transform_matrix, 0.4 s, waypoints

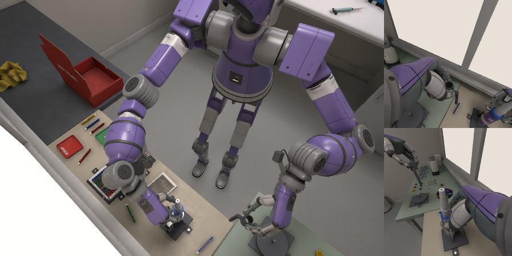R 580 24 971, -46 44 -77, 69 73 0, 18, tips 15 24 124, 15 69 125, 7 45 62, -10 43 55. L 541 225 1078, 36 -55 -75, -84 -54 0, 21, tips 16 -29 125, 21 -64 125, 4 -64 125, -12 -60 122. Base. Camera 751 128 1737, -51 -22 -83, -45 89 4
right matrix: -0.563 0.687 -0.460 0.580 0.529 0.727 0.438 0.024 0.635 0.003 -0.772 0.971; gripper: 0.018; thumb: 0.015 0.024 0.124; index: 0.015 0.069 0.125; middle: 0.007 0.045 0.062; ring: -0.010 0.043 0.055
left matrix: 0.404 -0.842 0.358 0.541 -0.636 -0.539 -0.552 0.225 0.658 -0.005 -0.753 1.078; gripper: 0.021; thumb: 0.016 -0.029 0.125; index: 0.021 -0.064 0.125; middle: 0.004 -0.064 0.125; ring: -0.012 -0.060 0.122
base: 0.000 0.000 0.000

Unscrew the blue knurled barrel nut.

right matrix: -0.433 0.829 -0.353 0.581 0.645 0.559 0.522 0.022 0.630 -0.001 -0.777 0.970; gripper: 0.022; thumb: 0.015 0.021 0.124; index: 0.014 0.072 0.125; ring: -0.010 0.044 0.055
left matrix: 0.403 -0.842 0.358 0.540 -0.636 -0.539 -0.553 0.224 0.658 -0.005 -0.753 1.078; gripper: 0.006; thumb: 0.017 -0.038 0.123; index: 0.020 -0.059 0.123; middle: 0.005 -0.062 0.124
